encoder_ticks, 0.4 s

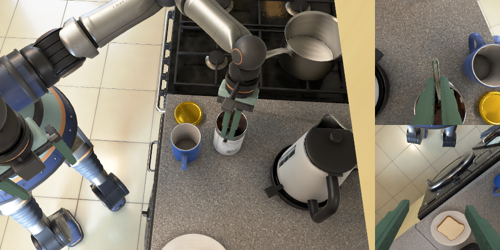R joints 156 -12 -123 52 -14 104 -127, 342 63 364, 0 0 -100, 0 100 0, 80. L joints -34 103 44 90 116 -87 129, 427 425 145, 18 -30 -94, -87 -49 -1, 7. Torso joints 333. Camera 635 120 944, -33 28 -90, 66 75 -1
3822,1907,651,2642,1887,3230,608,80,1666,3220,2548,3067,3373,1064,3513,7,333

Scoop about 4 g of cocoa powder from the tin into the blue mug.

3822,1907,651,2638,1887,3233,608,80,1618,3384,2548,3057,3342,1021,3607,5,332
